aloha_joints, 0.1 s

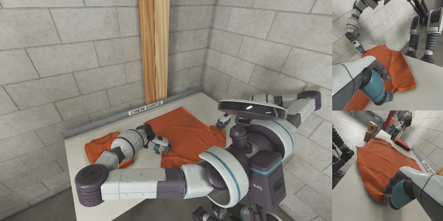R joints 41 101 -36 120 127 -42 -73, 476 -423 29, 1 0 -100, 28 96 0, 0, tips 22 52 151, 31 68 154, 6 66 153. L joints 133 66 -116 123 -58 57 109, 505 201 78, 1 -1 -100, 37 93 0, 34, tips 21 -31 153, 30 -85 155, 5 -86 155. Torso joints 385. Base. Camera -85 572 1004, 66 -44 -61, -54 -84 2
[2.320, 1.159, -2.024, 2.155, -1.019, 0.994, 1.908, 0.29, 0.021, -0.031, 0.153, 0.030, -0.085, 0.155, 0.005, -0.086, 0.155, 0.709, 1.759, -0.630, 2.102, 2.210, -0.729, -1.272, 0.00, 0.022, 0.052, 0.151, 0.031, 0.068, 0.154, 0.006, 0.066, 0.153, 0.385, 0.000, 0.000, 0.000]

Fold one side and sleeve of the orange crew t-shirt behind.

[2.340, 1.145, -2.004, 2.138, -0.994, 0.979, 1.975, 0.31, 0.021, -0.029, 0.153, 0.030, -0.086, 0.155, 0.006, -0.086, 0.155, 0.707, 1.756, -0.629, 2.100, 2.207, -0.729, -1.271, 0.00, 0.024, 0.069, 0.144, 0.029, 0.054, 0.148, 0.006, 0.062, 0.151, 0.386, 0.000, 0.000, 0.000]
